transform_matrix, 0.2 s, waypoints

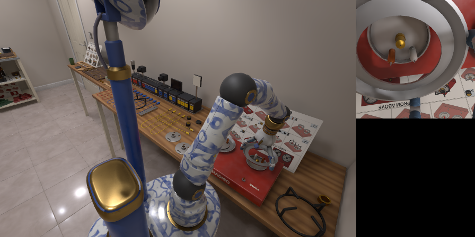R 502 -8 125, 7 14 -99, 40 90 15, 142, tips 0 -106 130, 64 35 147, -64 36 147. Base. Camera -190 -265 731, 50 66 -56, 80 -59 1
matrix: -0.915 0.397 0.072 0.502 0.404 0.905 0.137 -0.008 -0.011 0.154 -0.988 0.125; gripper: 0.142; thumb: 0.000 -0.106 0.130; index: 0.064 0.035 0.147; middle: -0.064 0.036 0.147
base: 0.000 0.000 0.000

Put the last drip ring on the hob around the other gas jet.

matrix: -0.915 0.398 0.073 0.502 0.404 0.904 0.138 -0.008 -0.011 0.155 -0.988 0.121; gripper: 0.137; thumb: 0.000 -0.104 0.131; index: 0.054 0.031 0.149; middle: -0.053 0.032 0.149
